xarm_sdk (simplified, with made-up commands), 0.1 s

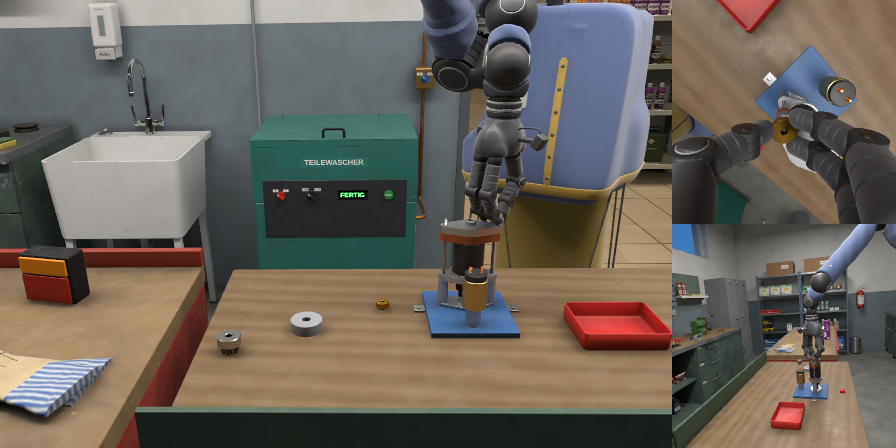R 641 84 206, 0 0 -100, 96 -27 0, 12, tips 0 -21 176, 15 14 178, -15 13 177. Base. Camera 1693 438 578, -78 -53 -34, -56 83 -2
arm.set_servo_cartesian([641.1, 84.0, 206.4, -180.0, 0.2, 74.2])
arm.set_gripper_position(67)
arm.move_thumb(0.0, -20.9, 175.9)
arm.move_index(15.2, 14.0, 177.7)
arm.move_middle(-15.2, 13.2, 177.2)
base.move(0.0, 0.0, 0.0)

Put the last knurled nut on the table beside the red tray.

arm.set_servo_cartesian([641.0, 84.3, 210.6, -179.9, 0.1, 76.7])
arm.set_gripper_position(0)
arm.move_thumb(0.0, 0.3, 166.8)
arm.move_index(15.2, -3.7, 169.9)
arm.move_middle(-15.2, -2.0, 170.4)
